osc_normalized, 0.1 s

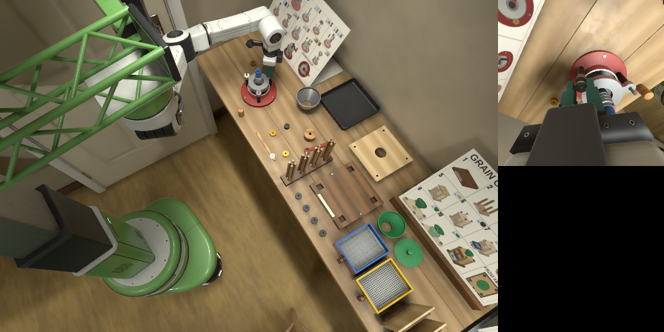R 843 167 105, 0 0 -100, -74 -67 0, 21. Base. Camera 295 -491 1203, 19 32 -93, 80 -60 -4

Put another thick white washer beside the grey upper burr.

[0.001, 0.001, -0.021, 0.000, 0.000, 0.000, 1.00, 0.000, 0.000, 0.000]
